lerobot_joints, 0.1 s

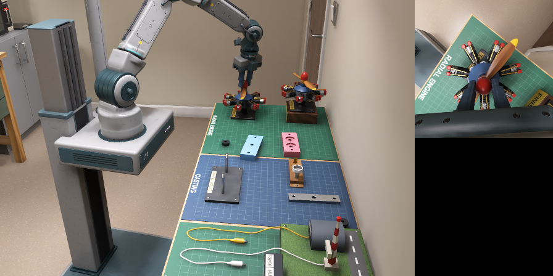R joints -66 37 -27 93 31 58 66, 402 426 942, -13 12 -98, 65 76 1, 27. Torso joints 502. Base. Camera 693 -1147 1530, -24 85 -47, 96 27 -1
{"j1.pos": -66.2, "j2.pos": 37.0, "j3.pos": -27.2, "j4.pos": 93.3, "j5.pos": 31.2, "j6.pos": 57.6, "j7.pos": 66.3, "grip.pos": 24, "t1.pos": 501.7, "forward.pos": 0.0, "left.pos": 0.0, "turn_left.pos": 0.0}

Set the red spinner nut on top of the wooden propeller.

{"j1.pos": -65.8, "j2.pos": 37.9, "j3.pos": -27.0, "j4.pos": 93.3, "j5.pos": 31.3, "j6.pos": 57.1, "j7.pos": 65.9, "grip.pos": 0, "t1.pos": 501.1, "forward.pos": -0.3, "left.pos": 0.0, "turn_left.pos": 0.0}
